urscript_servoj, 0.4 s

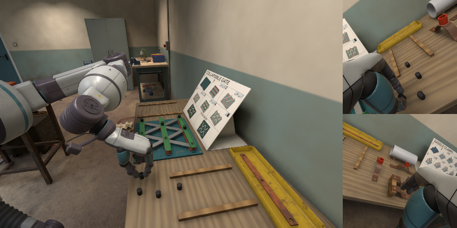R joints 139 58 -77 130 75 -92 71, 630 -172 171, 0 0 -100, 100 0 0, 119, tips 21 -14 152, 30 130 154, 6 130 155. L joints -34 131 74 133 59 -90 103, 658 149 38, 7 2 -100, -94 -33 -7, 1, tips 21 -41 153, 24 -72 155, 9 -53 85. Torso joints 271. Camera 826 -196 424, -16 89 -43, 99 17 -2
servoj([2.4247, 1.0089, -1.3362, 2.2764, 1.3129, -1.6140, 1.2352]) # right
rq_move(0) # right
set_thumb([0.021, -0.014, 0.152]) # right
set_index([0.030, 0.130, 0.154]) # right
set_middle([0.006, 0.130, 0.155]) # right
servoj([-0.5909, 2.2789, 1.2983, 2.3166, 1.0213, -1.5661, 1.8059]) # left
rq_move(253) # left
set_thumb([0.021, -0.041, 0.153]) # left
set_index([0.024, -0.072, 0.155]) # left
set_middle([0.009, -0.053, 0.085]) # left
set_torso([0.271])

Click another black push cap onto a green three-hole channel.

servoj([2.4244, 1.0079, -1.3366, 2.2759, 1.3123, -1.6144, 1.2355]) # right
servoj([-0.5113, 2.0436, 1.3072, 2.3942, 1.0644, -1.5436, 1.6337]) # left
rq_move(255) # left
set_thumb([0.023, -0.053, 0.150]) # left
set_index([0.026, -0.061, 0.152]) # left
set_middle([0.009, -0.054, 0.080]) # left
